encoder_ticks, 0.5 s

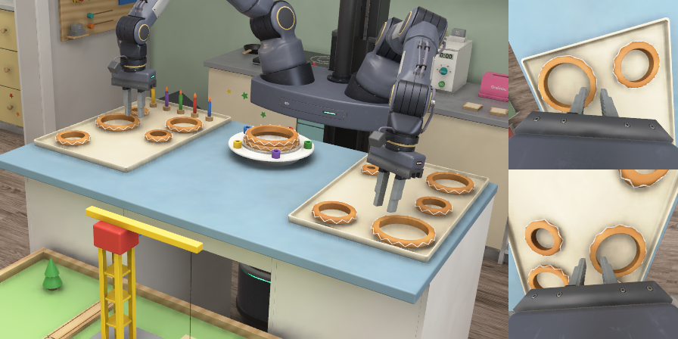R joints 18 42 2 81 -26 54 -12, 527 -362 52, -1 0 -100, 17 -98 0, 27. L joints 20 65 2 33 -15 68 -37, 678 419 54, 16 -5 -99, -34 -94 0, 26. Torso joints 460. Base. Camera 2039 865 704, -80 -45 -39, -50 86 5
2258,2526,2076,2975,1749,2659,1917,27,2278,2785,2069,2424,1875,2822,1623,26,460,0,0,2048

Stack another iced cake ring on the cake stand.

2258,2527,2076,2975,1749,2660,1917,27,2283,2794,2071,2429,1877,2806,1622,26,460,0,0,2048
